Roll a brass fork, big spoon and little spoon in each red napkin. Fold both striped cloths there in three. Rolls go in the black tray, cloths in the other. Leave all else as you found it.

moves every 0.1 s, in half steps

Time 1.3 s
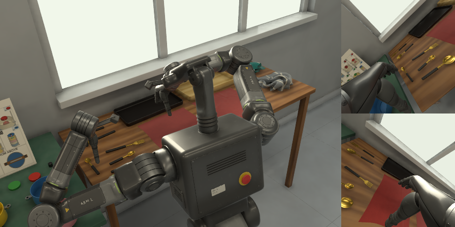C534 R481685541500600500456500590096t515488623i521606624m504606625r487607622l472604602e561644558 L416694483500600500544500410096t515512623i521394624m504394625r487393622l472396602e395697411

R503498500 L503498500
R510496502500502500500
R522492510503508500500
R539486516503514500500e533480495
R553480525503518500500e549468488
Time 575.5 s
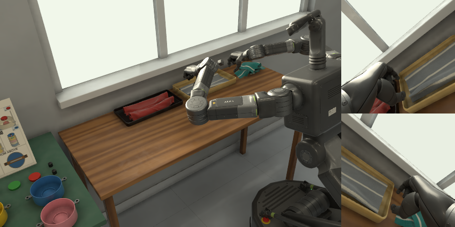C534 R578712685480594529448465578020t515522624i515571626m506544574r490540566l479539559e679678670 L518709643482595526553532421022t515479624i515427626m507456574r490459566l479461559e518688536

R510470493497500497500t500498500i500503500 L554482527489500494500
R513472491494498497500t500497500 L553484525489500494500i500498500e510482556
R515474489494498497500 L551484524490500495500i500499500
R515478489496500496500t500498500i500502500 L546486521493500495500t501501500
R512484492 L537490517493500495500
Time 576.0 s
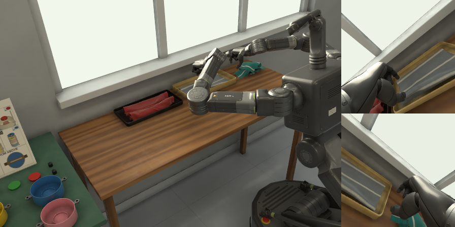C534 R581707683482595526446469578024t515519624i515574626m506544574r490540566l479539559e680674670 L529706649487597519554523419025t515481624i515425626m507456574r490459566l479461559e521684549

R507488493497500500500 L525492513t500501500
R504490496497500500500 L514494506
R503494497 L506496500500500500500
hold
hold
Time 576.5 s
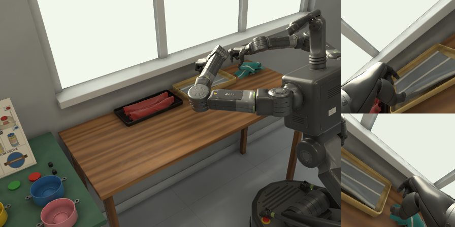C534 R582705682483596524446471579025t515519624i515575626m506544574r490540566l479539559e681673670 L534705651488598516555520419026t515481624i515425626m507456574r490459566l479461559e522684552

hold
hold
B500499500
B497493500
B491481500
B484466500
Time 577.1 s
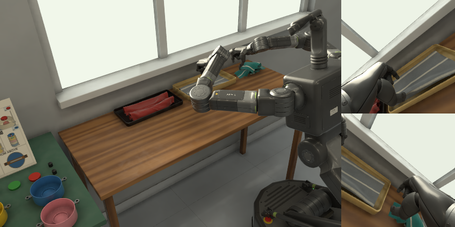C534 R586705683484596524446471579025t515519624i515575626m506544574r490540566l479539559e684673671 L537706651489598516555520419026t515481624i515425626m507456574r490459566l479461559e525684553

B478454499
R511496501 B474447499
B473445499
B475446499
B478453499
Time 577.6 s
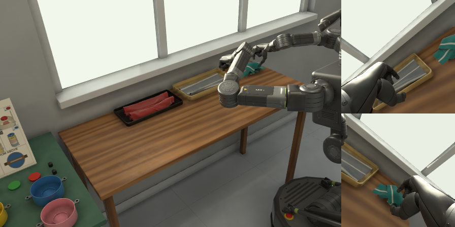C534 R615705687483596524446471579025t515519624i515575626m506544574r490540566l479539559e713673675 L566705656488598516555520419026t515481624i515425626m507456574r490459566l479461559e554684558

B483464500
B489477500
B496491500
hold
hold
